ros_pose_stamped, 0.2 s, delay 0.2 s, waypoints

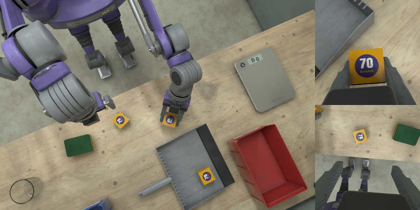R 523 -80 283, 0 0 -100, 0 -100 0, 80. L 616 110 72, 38 -33 -86, -64 -77 1, 45. Camera 653 32 972, -12 7 -99, 41 91 1
right_pose: {position: {x: 0.5231, y: -0.0798, z: 0.2833}, orientation: {x: 1.000, y: 0.000, z: 0.000, w: 0.000}}
right_gripper: {position: 0.0800}
left_pose: {position: {x: 0.6160, y: 0.1101, z: 0.0724}, orientation: {x: 0.907, y: -0.330, z: 0.244, w: 0.092}}
left_gripper: {position: 0.0449}

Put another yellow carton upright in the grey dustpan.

right_pose: {position: {x: 0.5232, y: -0.0797, z: 0.2833}, orientation: {x: 1.000, y: 0.000, z: 0.000, w: 0.000}}
left_pose: {position: {x: 0.6401, y: 0.1151, z: 0.0794}, orientation: {x: 0.908, y: -0.325, z: 0.248, w: 0.090}}
left_gripper: {position: 0.0413}
